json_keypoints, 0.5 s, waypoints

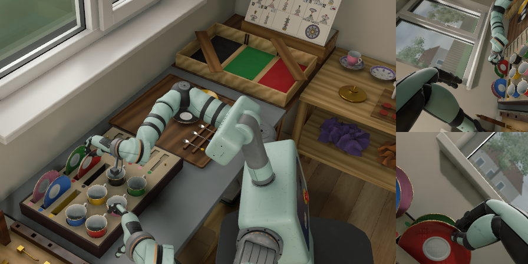R 693 -140 132, 55 -20 -81, 75 -30 58, 0, tips 13 33 104, 20 43 105, 6 42 104. L 471 311 330, 58 -26 -77, -30 81 -50, 81, tips 13 10 103, 18 -89 104, 3 -90 105. Camera 241 1026 1259, 7 -77 -64, -99 -15 7
{"right": {"points": [626.8, -115.9, 229.1, 685.2, -136.6, 125.9, 700.3, -142.6, 137.6], "thumb": [13.4, 32.9, 103.9], "index": [19.8, 42.9, 105.3], "middle": [6.5, 42.1, 103.9]}, "left": {"points": [400.9, 341.8, 422.0, 455.6, 351.4, 304.3, 486.3, 270.1, 354.9], "thumb": [12.7, 10.4, 103.3], "index": [17.8, -89.1, 104.2], "middle": [3.4, -89.6, 105.2]}}

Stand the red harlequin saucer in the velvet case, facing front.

{"right": {"points": [635.4, -119.8, 216.2, 693.6, -140.5, 112.8, 708.7, -146.6, 124.5], "thumb": [15.8, 54.5, 93.5], "index": [17.6, 34.2, 101.4], "middle": [4.4, 33.5, 99.2]}, "left": {"points": [400.8, 341.8, 421.8, 455.4, 351.5, 304.1, 486.1, 270.1, 354.7], "thumb": [12.7, 10.3, 103.3], "index": [17.8, -89.0, 104.3], "middle": [3.4, -89.5, 105.3]}}
